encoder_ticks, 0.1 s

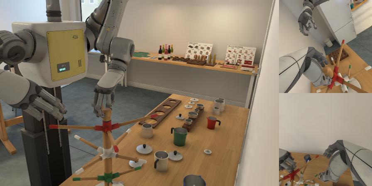R joints -20 81 30 111 -71 56 -155, 464 -401 492, 5 64 -77, 100 -9 -1, 58, tips 13 14 134, 26 88 136, 7 88 135, -11 43 71. L joints 137 17 -121 116 147 4 -13, 457 -170 397, 0 0 -100, -11 99 0, 42, tips 14 -22 134, 26 -80 135, 7 -79 135, -11 -44 71. Torso joints 902. Base. Camera 905 -744 727, -45 83 -34, 87 48 2
1826,2965,2387,3309,1245,2686,285,58,13,14,134,26,88,136,7,88,135,-11,43,71,3607,2242,670,3364,3718,2092,1905,42,14,-22,134,26,-80,135,7,-79,135,-11,-44,71,902,0,0,2048

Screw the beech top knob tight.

1824,2964,2389,3309,1246,2687,285,58,12,14,134,26,88,136,7,88,135,-11,43,71,3608,2241,671,3364,3718,2093,1906,35,15,-27,134,26,-76,135,7,-75,135,-11,-44,71,902,0,0,2048
